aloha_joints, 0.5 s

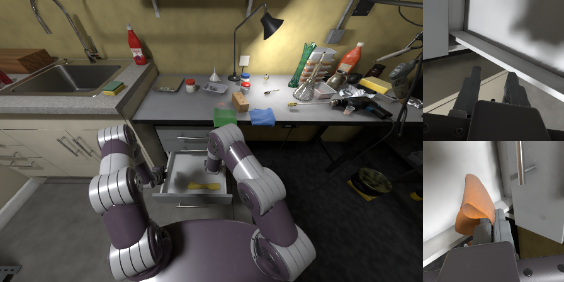R joints -30 52 13 106 36 -35 -97, 524 -6 546, 67 0 -74, 74 -1 67, 7. L joints 22 45 28 115 -19 -48 -94, 458 289 522, 65 0 -76, -76 0 -65, 34. Torso joints 417. Base. Head 0 48. Camera 21 1 1292, 67 0 -74, 0 -100 0
[0.376, 0.785, 0.489, 2.004, -0.327, -0.832, -1.641, 0.37, -0.525, 0.912, 0.219, 1.851, 0.627, -0.603, -1.699, 0.07, 0.417, 0.000, 0.000, 0.000, -0.002, 0.838]

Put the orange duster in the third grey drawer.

[0.381, 0.695, 0.477, 2.073, -0.435, -0.823, -1.638, 0.48, -0.533, 1.000, 0.232, 1.768, 0.611, -0.699, -1.675, 0.07, 0.417, 0.000, 0.000, 0.000, -0.003, 0.838]
